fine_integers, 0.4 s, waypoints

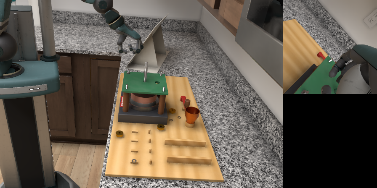R 141 491 1155, 0 0 -100, 19 98 0, 10, tips 18 29 107, 18 65 108, 6 44 74. Base. Camera 1144 179 1556, -82 31 -49, 31 95 8
14113,49113,115506,2999,31239,-64,1003,1776,2918,10673,1798,6490,10797,647,4351,7373,0,0,0

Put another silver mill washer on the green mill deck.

14189,49110,115479,3065,31295,47,1039,1772,2956,10677,1795,6493,10792,648,4354,7350,6649,2,3
